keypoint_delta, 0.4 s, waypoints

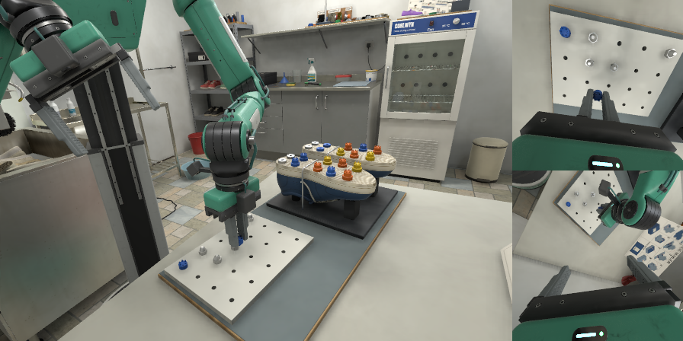R -205 74 384, 46 88 -10, 86 -42 30, 110. L -62 345 477, 0 100 0, 65 0 76, 17. Base. Camera 439, -3 38 92, 100 7 0

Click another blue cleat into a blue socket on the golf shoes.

R501500501500500500500500500 L575425609488500487510500513 B500500500
